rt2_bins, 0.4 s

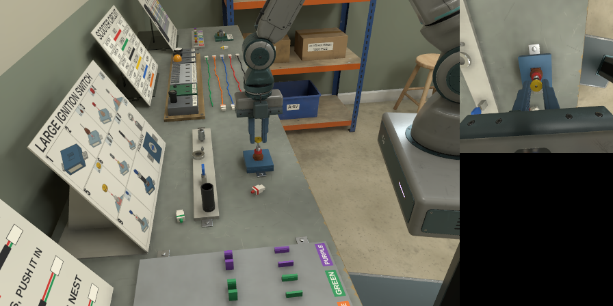R 476 -58 82, 0 0 -100, -97 -25 0, 19. Base. Camera 404 759 567, 15 -83 -54, -99 -15 -4

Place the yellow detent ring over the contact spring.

0 128 128 123 128 128 128 255 128 128 128
